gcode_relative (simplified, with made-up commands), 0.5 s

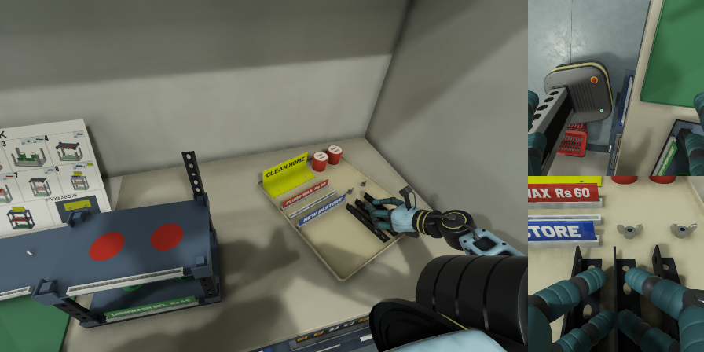R 332 -568 899, 82 1 -57, 1 -100 0, 13, tips 19 -15 131, 19 15 131, -19 7 129, -19 -7 128. L 331 404 1105, -2 -8 -100, 99 -17 0, 112, tips 19 67 131, 19 -66 131, -19 -66 131, -19 66 131. Base. Head -32 44. Camera 120 -44 1487, 61 -38 -70, -53 -85 0

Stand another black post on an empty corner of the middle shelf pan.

T1 G91 G1 X2.8 Y5.5 Z33.2 A0.2 B1.1 C1.0 S14.0
T1 M100 (middle) 0.0 -2.3 -1.0
T1 M100 (ring) 0.0 2.3 -1.0
